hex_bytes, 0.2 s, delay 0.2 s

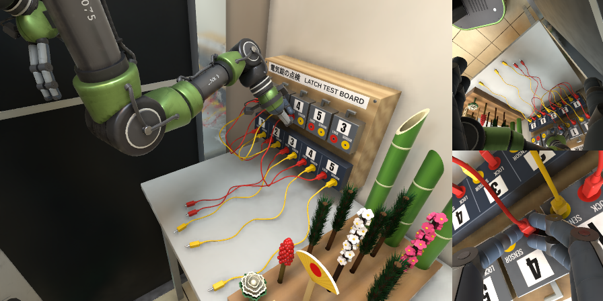R 188 347 700, 59 67 45, -22 -40 89, 4, tips 0 -13 144, 12 10 147, -12 6 140. L -345 186 572, 21 97 9, 21 -14 97, 126, tips 0 75 145, 12 -74 147, -12 -74 147. Base. Camera 1370, 0 56 83, 100 0 0

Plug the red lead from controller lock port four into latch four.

800800800800800800E6980080080080080080080086182A800800800800800800000800800800800800800800800800800800800
